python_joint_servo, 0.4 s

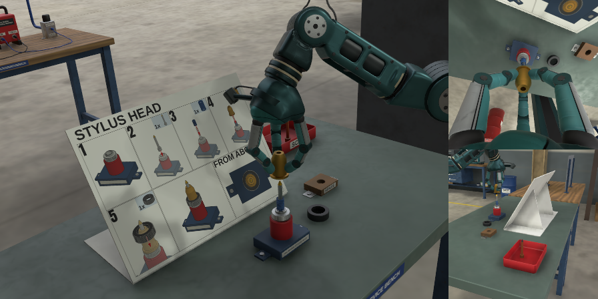R joints -41 46 79 21 -90 153, 476 402 1037, 0 0 -100, -25 -97 0, 22, tips 0 -19 151, 17 10 151, -17 10 151. Torso joints 724. Camera -39 997 1448, 67 -60 -43, -69 -71 -8
arm.servo_j([-0.721, 0.803, 1.380, 0.371, -1.576, 2.670])
arm.gripper.move(0.022)
arm.move_thumb(0.000, -0.019, 0.151)
arm.move_index(0.017, 0.010, 0.151)
arm.move_middle(-0.017, 0.010, 0.151)
torso.move(0.724)

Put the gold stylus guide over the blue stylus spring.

arm.servo_j([-0.723, 0.790, 1.377, 0.369, -1.559, 2.665])
arm.gripper.move(0.007)
arm.move_thumb(0.000, -0.008, 0.146)
arm.move_index(0.001, 0.002, 0.143)
arm.move_middle(-0.001, 0.001, 0.142)
